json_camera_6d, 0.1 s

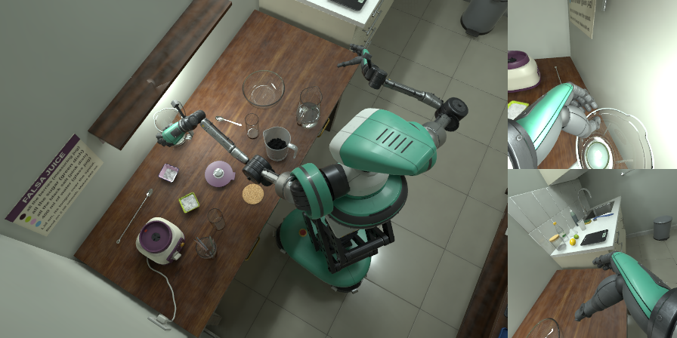R 401 -491 1758, -72 -23 66, 53 -79 31, 96, tips 15 -12 123, 21 106 124, 4 106 125, -13 107 122, -28 104 102. L -406 -164 1811, -51 -10 85, 60 -75 27, 18, tips 16 -33 122, 21 -66 124, 4 -68 125, -12 -70 121, -28 -72 110. Base. Camera 1794, -4 -37 -93
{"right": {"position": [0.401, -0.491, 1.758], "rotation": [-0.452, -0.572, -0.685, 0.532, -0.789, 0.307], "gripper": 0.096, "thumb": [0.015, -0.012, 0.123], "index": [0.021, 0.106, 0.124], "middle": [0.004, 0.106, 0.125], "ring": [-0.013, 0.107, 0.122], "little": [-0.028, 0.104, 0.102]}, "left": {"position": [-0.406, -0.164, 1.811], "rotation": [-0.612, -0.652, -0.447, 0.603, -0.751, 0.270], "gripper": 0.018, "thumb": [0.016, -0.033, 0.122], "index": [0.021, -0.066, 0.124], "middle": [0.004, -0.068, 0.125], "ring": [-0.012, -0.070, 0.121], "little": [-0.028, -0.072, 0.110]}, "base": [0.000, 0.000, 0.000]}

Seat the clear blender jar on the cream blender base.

{"right": {"position": [0.401, -0.491, 1.758], "rotation": [-0.452, -0.571, -0.685, 0.532, -0.789, 0.307], "gripper": 0.096, "thumb": [0.015, -0.012, 0.123], "index": [0.021, 0.106, 0.124], "middle": [0.004, 0.106, 0.125], "ring": [-0.013, 0.107, 0.122], "little": [-0.028, 0.104, 0.102]}, "left": {"position": [-0.416, -0.166, 1.827], "rotation": [-0.612, -0.652, -0.449, 0.603, -0.751, 0.270], "gripper": 0.029, "thumb": [0.015, -0.025, 0.125], "index": [0.021, -0.069, 0.126], "middle": [0.004, -0.069, 0.126], "ring": [-0.012, -0.070, 0.121], "little": [-0.028, -0.072, 0.110]}, "base": [0.000, 0.000, 0.000]}
